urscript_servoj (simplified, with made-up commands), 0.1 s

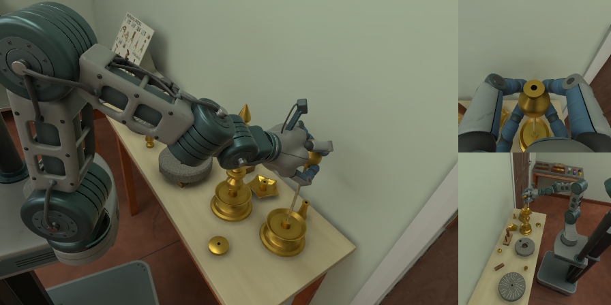R joints 75 -50 -1 128 -31 -7 115, 601 -200 316, 90 15 -42, -18 -74 -65, 41, tips 0 -28 157, 27 0 157, 0 32 158, -32 0 158. Torso joints 572. Base. Camera 178 -577 698, 38 70 -61, 90 -41 10
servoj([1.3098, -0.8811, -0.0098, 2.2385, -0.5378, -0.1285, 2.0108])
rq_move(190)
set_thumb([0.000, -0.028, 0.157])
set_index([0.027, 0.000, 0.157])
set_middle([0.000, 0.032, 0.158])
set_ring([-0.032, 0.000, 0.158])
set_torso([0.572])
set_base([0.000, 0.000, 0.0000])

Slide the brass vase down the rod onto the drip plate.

servoj([1.3110, -0.8787, 0.0721, 2.2925, -0.5546, -0.2442, 1.9368])
rq_move(213)
set_thumb([-0.001, -0.007, 0.148])
set_index([-0.003, 0.002, 0.140])
set_middle([-0.005, -0.005, 0.138])
set_ring([0.003, 0.002, 0.138])
